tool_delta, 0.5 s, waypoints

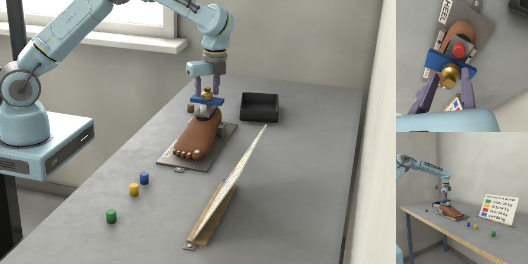R 55 528 1467, 0 100 0, 92 0 38, 42. Camera 667, 1 41 91, 100 -2 0

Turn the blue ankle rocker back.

R515494506500500404500
